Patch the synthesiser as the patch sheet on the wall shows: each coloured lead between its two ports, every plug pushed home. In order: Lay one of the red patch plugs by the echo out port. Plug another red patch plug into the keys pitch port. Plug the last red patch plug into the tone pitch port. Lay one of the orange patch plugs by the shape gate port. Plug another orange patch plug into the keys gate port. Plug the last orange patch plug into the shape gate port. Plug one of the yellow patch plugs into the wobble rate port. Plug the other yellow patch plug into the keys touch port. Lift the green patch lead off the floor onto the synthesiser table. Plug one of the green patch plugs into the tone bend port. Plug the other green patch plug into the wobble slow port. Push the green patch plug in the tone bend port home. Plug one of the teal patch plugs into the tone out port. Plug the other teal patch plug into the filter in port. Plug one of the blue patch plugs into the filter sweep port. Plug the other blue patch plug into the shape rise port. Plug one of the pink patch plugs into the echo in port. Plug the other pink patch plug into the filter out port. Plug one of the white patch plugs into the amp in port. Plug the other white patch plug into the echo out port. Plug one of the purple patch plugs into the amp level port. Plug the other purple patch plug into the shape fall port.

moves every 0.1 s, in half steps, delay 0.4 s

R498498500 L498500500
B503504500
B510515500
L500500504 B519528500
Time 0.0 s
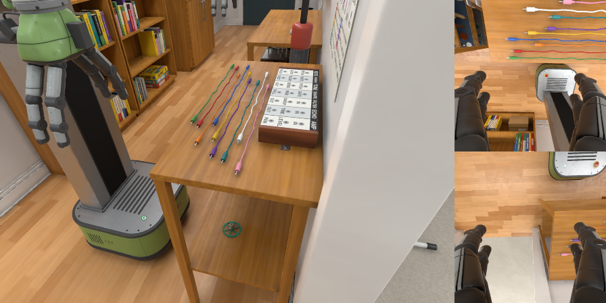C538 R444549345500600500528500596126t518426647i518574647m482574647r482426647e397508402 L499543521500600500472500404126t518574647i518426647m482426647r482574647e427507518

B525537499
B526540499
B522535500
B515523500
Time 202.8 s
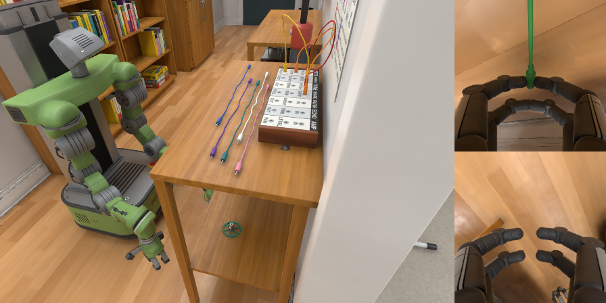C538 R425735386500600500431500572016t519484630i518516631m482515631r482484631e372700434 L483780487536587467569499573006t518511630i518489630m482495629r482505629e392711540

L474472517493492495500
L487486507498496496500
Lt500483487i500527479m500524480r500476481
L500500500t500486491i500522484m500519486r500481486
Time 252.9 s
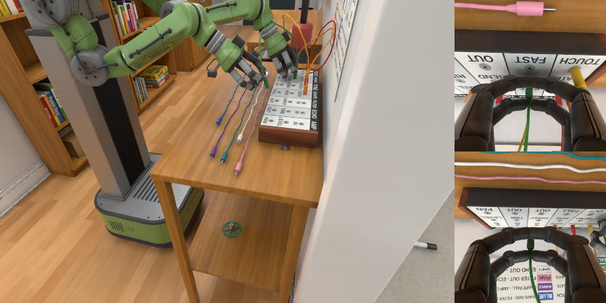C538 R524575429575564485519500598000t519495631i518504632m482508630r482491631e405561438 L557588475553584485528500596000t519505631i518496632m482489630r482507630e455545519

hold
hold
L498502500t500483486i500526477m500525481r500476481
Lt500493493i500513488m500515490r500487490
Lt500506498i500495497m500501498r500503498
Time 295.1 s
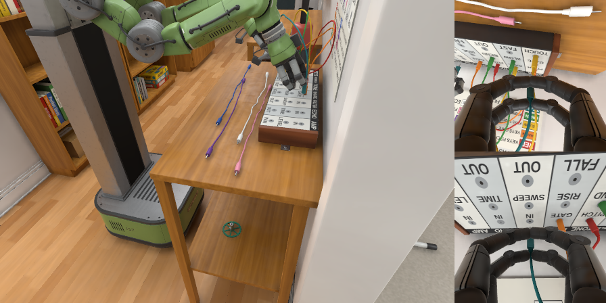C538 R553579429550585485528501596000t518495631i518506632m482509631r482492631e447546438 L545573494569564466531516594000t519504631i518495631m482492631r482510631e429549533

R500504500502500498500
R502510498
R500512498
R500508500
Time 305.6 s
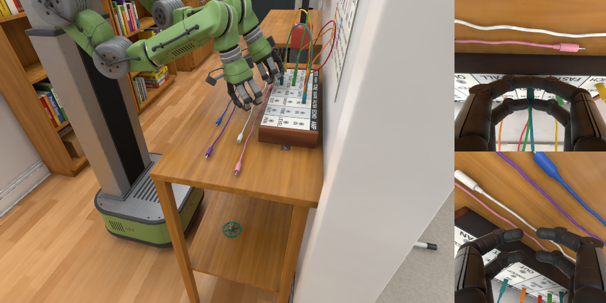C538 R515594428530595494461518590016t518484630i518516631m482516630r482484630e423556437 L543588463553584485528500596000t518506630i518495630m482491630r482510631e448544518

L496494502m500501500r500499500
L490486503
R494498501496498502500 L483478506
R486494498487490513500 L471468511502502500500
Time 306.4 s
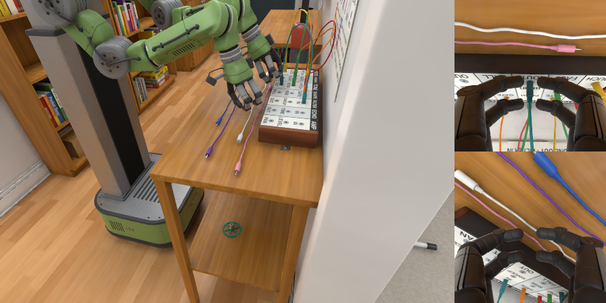C538 R515594428529595493460519590016t518484630i518516631m482516630r482484630e423556437 L541586463552584485528500596016t518516631i518484631m482484630r482516630e446544519

R465480496461472545500 L480496597539556522500
R467480496461472545500 L483502602543562524500
R467482496461472545500 L485502602545562525500
R466482498461472545500 L487502602545562525500
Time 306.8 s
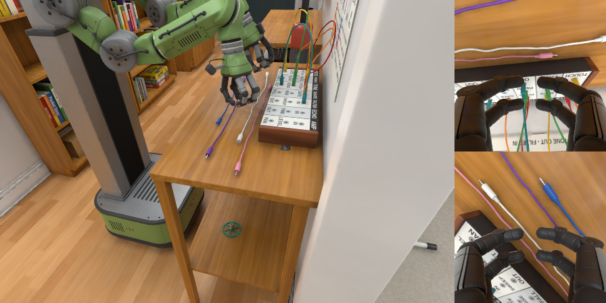C538 R509591426510597477442525578016t518484630i518516631m482516630r482484630e428552439 L532580473546588486541493591016t518516631i518484631m482484630r482516630e441543523

R466482498461472545500 L487500602545562525500
R468482499462474542500 L487500600545562525500
R470484499466476538500 L488502596545562525500
R476488499471480531500 L490502592543560524500
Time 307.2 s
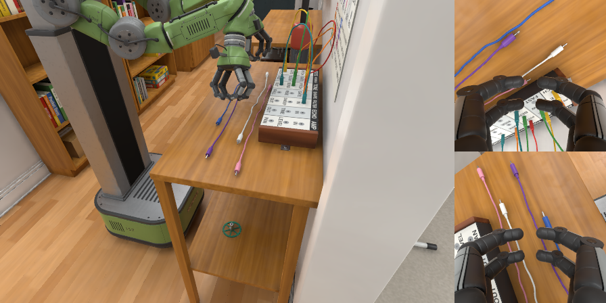C538 R501587425488586450420522556016t518484630i518516631m482516630r482484630e433544444 L528580494527596498577479560016t518516631i518484631m482484630r482516630e443540526

R482492500478486522500 L489500586541556522500
R490496499489492511500 L490500572534548518500
R496498498 L493502551526534513500
Re506478501 L495500525515518506500e500510500
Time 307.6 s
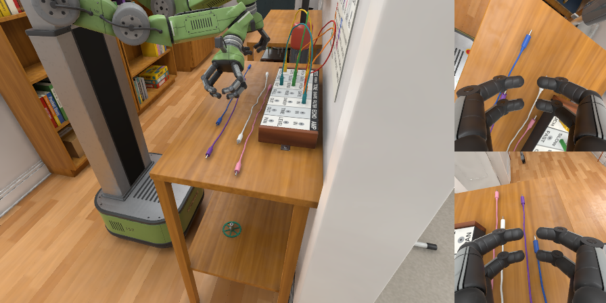C538 R494583424477563426406507535016t518484630i518516631m482516630r482484630e435537449 L525581516514597520598484511016t518516631i518484631m482484630r482516630e446539527

Le502512498
hold
hold
R498518500
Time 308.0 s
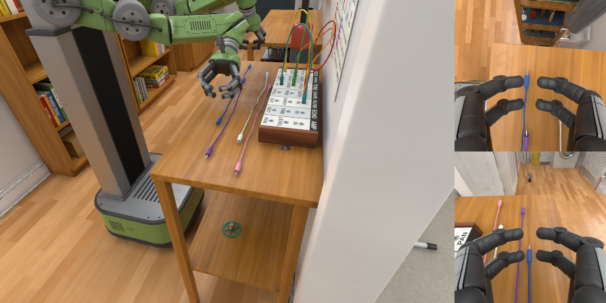C538 R492581423477553418404500527016t518484630i518516631m482516630r482484630e435535450 L524581532512592539597498475016t518516631i518484631m482484630r482516630e444542528

R498540500502502498500
R498550500
R498554500
R498548500
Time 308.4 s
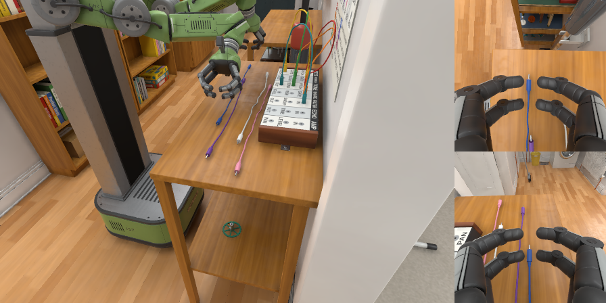C538 R492581423477553418404500527016t518484630i518516631m482516630r482484630e435532450 L524581533512591540596500472016t518516631i518484631m482484630r482516630e444544528

R498536500
R498524500
R496516500
R492508501
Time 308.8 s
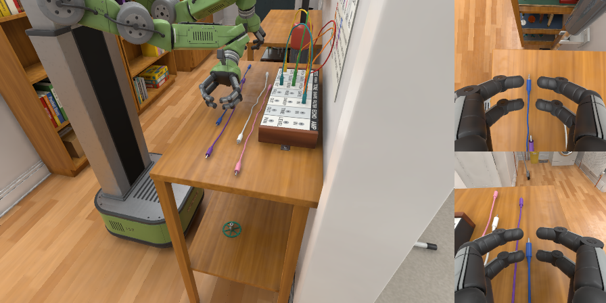C538 R492592424476553419404500529016t518484630i518516631m482516630r482484630e437538451 L524581533512591541596500472016t518516631i518484631m482484630r482516630e444544528

R486504502
R482502504
R484502504
R490504503
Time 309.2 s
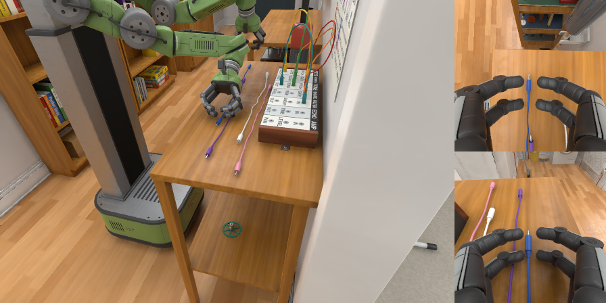C538 R492598424476553419404500528016t518484630i518516631m482516630r482484630e437541451 L524581533512591541596500472016t518516631i518484631m482484630r482516630e444544528

R496506500
hold
hold
hold
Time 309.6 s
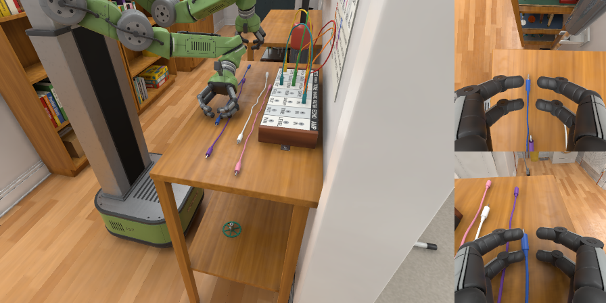C538 R489599425477554419404501528016t518484630i518516631m482516630r482484630e435542451 L524581533512591541596500472016t518516631i518484631m482484630r482516630e444544528

Rr500501501
hold
Rm500500501
hold
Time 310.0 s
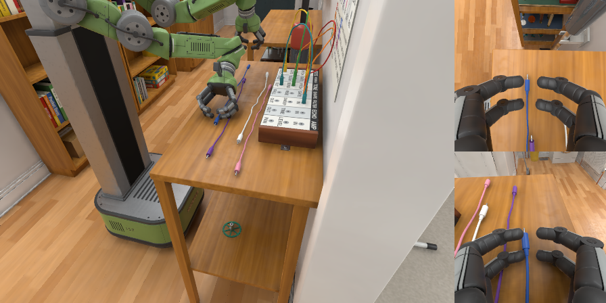C538 R489600425477554419404501528016t518484630i518516631m482516630r482484630e435542451 L524581533512591540596500472016t518516631i518484631m482484630r482516630e444544528

hold
hold
hold
Rt500501500i500498500m500498500r500502500
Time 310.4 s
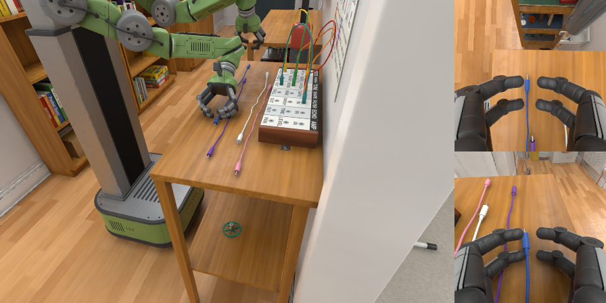C538 R489600425477554419404501528016t518484630i518516631m482516630r482484631e435542451 L524581533512591540596500472016t518516631i518484631m482484630r482516630e444544528

Rt500505500i500495500m500495500r500505500
Ri500495500
Rt500504500i500495500m500495500r500505500
Rt500503500i500495500m500495500r500506500
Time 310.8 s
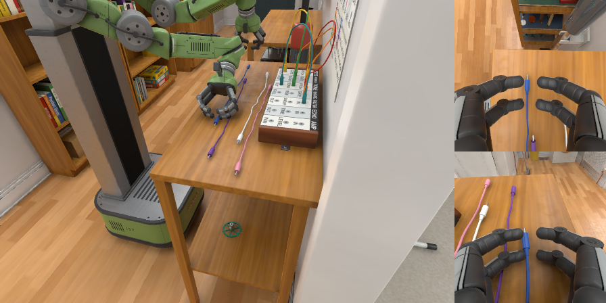C538 R489600425477554419404501528016t518484630i518516631m482516631r482484631e435542451 L524581533512591540596500472016t518516631i518484631m482484630r482516630e444544528

Rt500503500i500495500m500495500
Rt500503500i500495500m500495500r500506500
Rt500504500i500495499m500500499r500501499
Rt500504500i500495499m500500499
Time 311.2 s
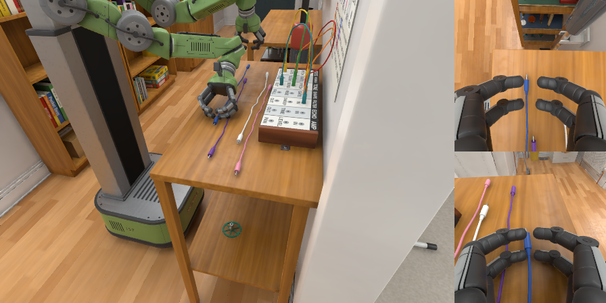C538 R489600425477554419404501528006t518489630i518511631m482511631r482487631e435542451 L524581533512591540596500472016t518516631i518484631m482484630r482516630e444544528

Rt500504500i500494499
Rt500505500
Rt500505499r500501500
Rt500506498
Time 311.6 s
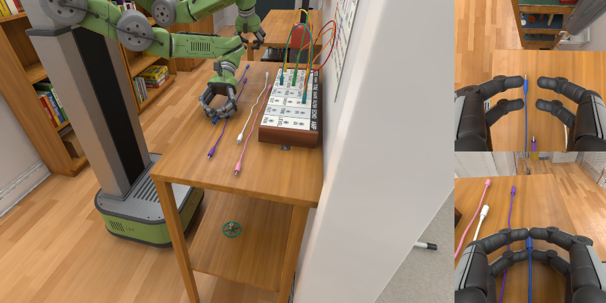C538 R490599425477554419404501528000t518492631i518506631m482508631r482490632e435542451 L524581533512591540596500472016t518516631i518484631m482484630r482516630e444544528

Rt500505496i500491494m500495497r500506497
Rt500511491i500482487m500485491r500515491
Rt500517485i500473477m500477483r500524482
Rt501520483i500470473m500473479r500528478
R496496498m500474478
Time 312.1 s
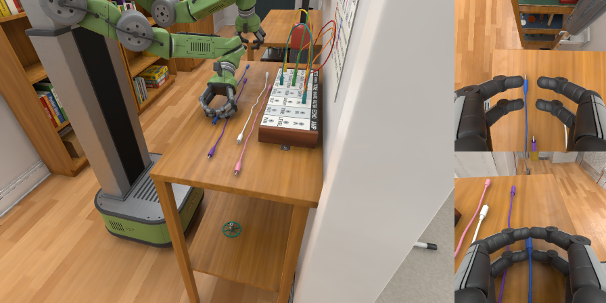C538 R489600425477554419404501528000t518494633i518506633m482509630r482489631e435542451 L524581533512591540596500472016t518516631i518484631m482484630r482516630e444544528

R496488498502500502500
R498482500506500499500t499519484
R500478502512500497500t499519484r500528477
R500478504517500494500
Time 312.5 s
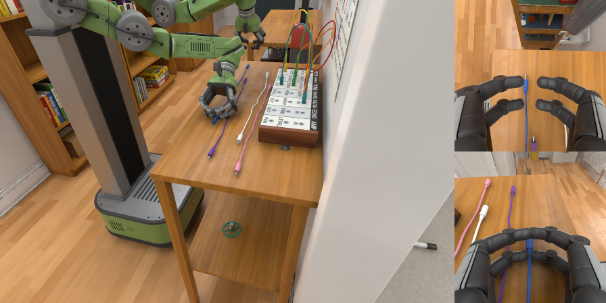C538 R489600425477554419404501528000t519496631i518505631m482507630r482489631e435542451 L524581533512591540596500472016t518516631i518484631m482484630r482516630e444544528

R500482504523500493500
R500484504525502493500
R500484504527502493500
R503484506527500493500
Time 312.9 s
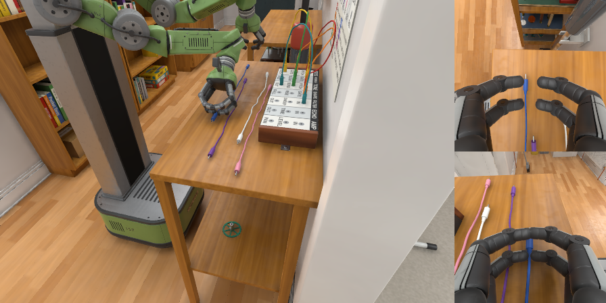C538 R489596425478559423404500528000t518496631i518505631m482507630r482490631e433541450 L524581533512591541596500472016t518516631i518484631m482484630r482516630e444544528

R503486506527500491500
R501486506527500491500 L498500498510500497500
R500486504527500493500 L498500498521500494500
R500486504527500493500 L498502496533500490500
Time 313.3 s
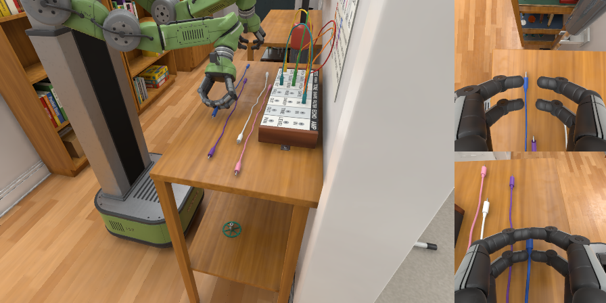C538 R490593427481575436404500528000t518496631i518505631m482507630r482490631e428541446 L524581533512591540596500472016t518516631i518484631m482484630r482516630e444544528

R501486506525500493500 L497504494541500489500
R500488504521500494500 L497504494545500487500
R500490504517502494500 L497506494545500487500
R500496504512500497500 L497504494541500488500
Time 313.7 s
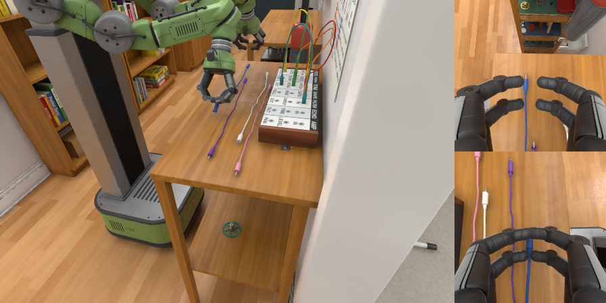C538 R491590428486587453404500528000t518496631i518505631m482507630r482490631e424541443 L524581533515585550596500472016t518516631i518484631m482484630r482516630e444545527

R500498502504500500500 L496502496533500490500
L498502498519502494500
R498498500 L498500500
hold
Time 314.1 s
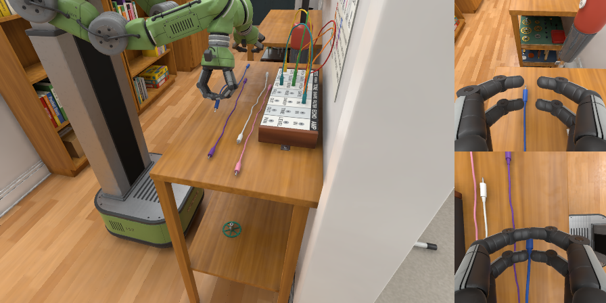C538 R491589430490594466404500529000t518496631i518505631m482507630r482490631e422541441 L524582533521563575596500472016t518516631i518484631m482484630r482516630e443548524

hold
L492522505
L489544509
L487556511
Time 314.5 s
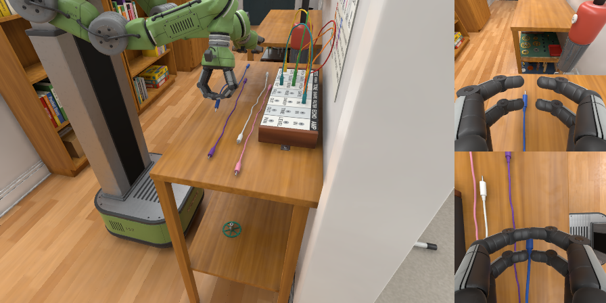C538 R491589430490594467404500528000t518496631i518505631m482507630r482490631e422541441 L524582532524553581596500472016t518516631i518484631m482484630r482516630e443549523

L489558511
L493552507
L496540502
L496526500
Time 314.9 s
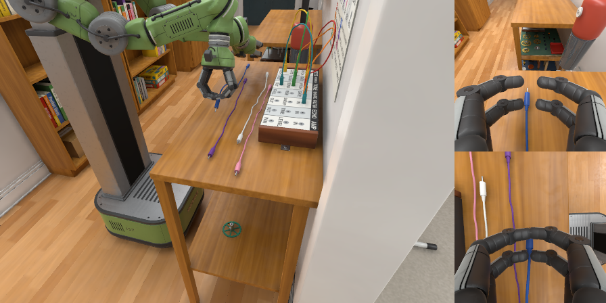C538 R491589430490594467404500528000t518496631i518505631m482507630r482490631e422541441 L522588534524553581596500472016t518516631i518484631m482484630r482516630e442550523

L498516500
L498508500
hold
hold
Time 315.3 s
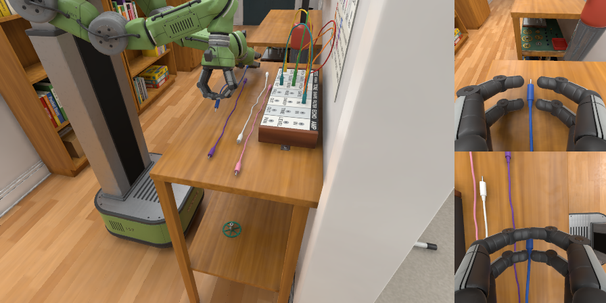C538 R491589430490594467404500528000t518496631i518505631m482507630r482490631e422541441 L521599535524553581596500472016t518516631i518484631m482484630r482516630e442552524

Lm500500501
L498504498r500501501
L498504496
hold
L498504496
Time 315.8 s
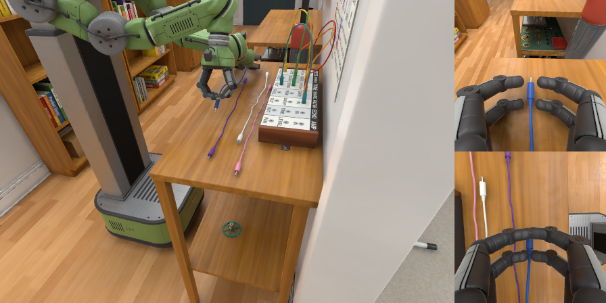C538 R491589430490594467404500528000t518496631i518505631m482507630r482490631e422541441 L521600535524553581596500472016t518516631i518484631m482484630r482516630e442552524

hold
hold
hold
Lt500495499i500506499m500505500r500495500
Lt500495500
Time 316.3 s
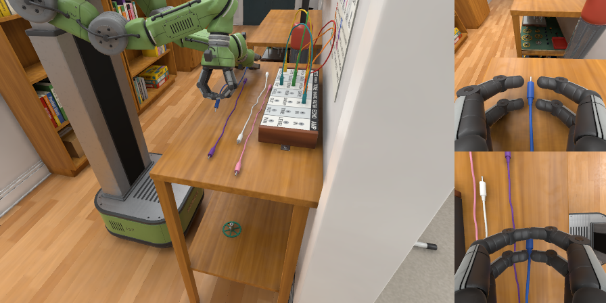C538 R491589430490594467404500528000t518496631i518505631m482507630r482490631e422541441 L521600535524553581596500472016t518516631i518484631m482484631r482516630e442552524

Li500505500
Lt500497500i500505500m500505500r500495500
Lt500497500i500505500m500505500r500495500
Lt500497500i500505500m500505500r500495500
Lt500496500i500504500m500505500r500495500
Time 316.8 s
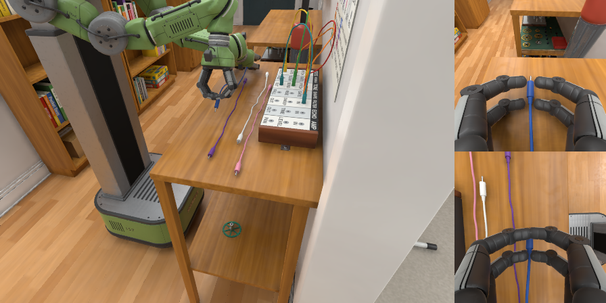C538 R491589430490594467404500528000t518496631i518505631m482507630r482490631e422541441 L521600534524553581596500472007t518512630i518488630m482486631r482513631e442552524

Lt500496500i500505500m500501500r500499500
Lt500496500i500505500
Lt500495499i500506499m500500499r500500499
Lt500494499
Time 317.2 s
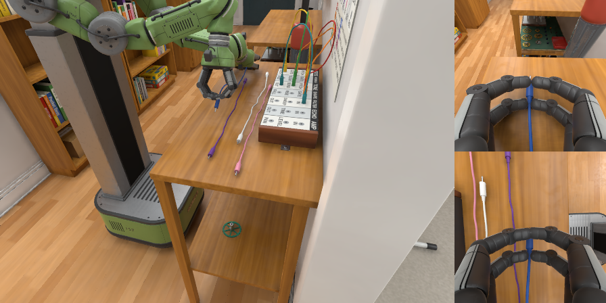C538 R491589430490594467404500528000t518496631i518505631m482507630r482490631e422541441 L521600534524553581596500472000t518509631i518493631m482490631r482509631e442552524

hold
Lt500497497i500506496m500503499r500497499
Lt500491492i500516489m500512494r500488494
Lt500484487i500525480m500521486r500479486
Lt500480482i500530472m500527478r500473478
L498500500t500480483i500530473
R500498500502502500500 L498492500498498500500
R502498498502504500500 L498484500494498501500
R504496496502506498500 L500478500490498501500t501480483
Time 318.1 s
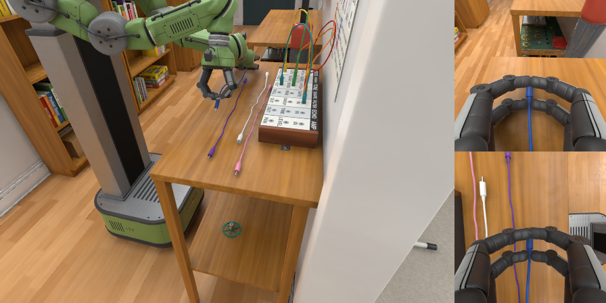C538 R491589430490594467404500528000t518496631i518505631m482507630r482490631e422541441 L521600534524553581596500472000t518505632i518495632m482490630r482508630e442552524

R502496496502506498500 L502476498484496504500
R501496494502508498500 L504478498478492504500
R503496494504508500500 L506480497474490503500
R506496495504508500500 L508484495472492505500
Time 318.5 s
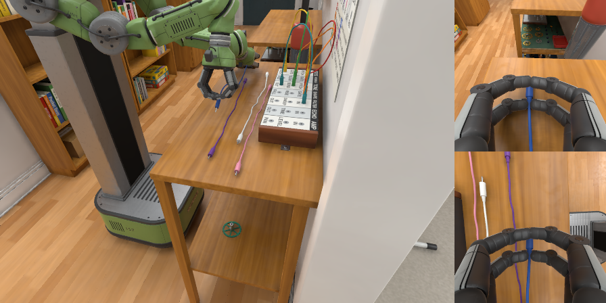C538 R492588430490594468405500530000t518496631i518505631m482507630r482490631e422541441 L521598534523556580596500473000t518505631i518495632m482490630r482508630e442552524

R506496495502508498500 L508484495472492505500
R504498496502508498500 L506484495472492505500
R502496496504506500500 L504482496470492505500
R501496494504506500500 L506482495470492505500
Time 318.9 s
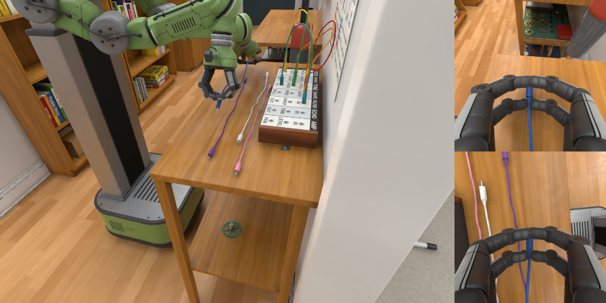C538 R493588428489595471407500536000t518496631i518505631m482507630r482490631e424541440 L522594533517569570598498478000t519505631i518496631m482490630r482508630e443550525

R503496494502508498500 L506482495472490505500
R504496496502508498500 L506484495472490505500
R504496496504508498500 L505484493472490503500
R504496496504508498500 L503484494472490503500
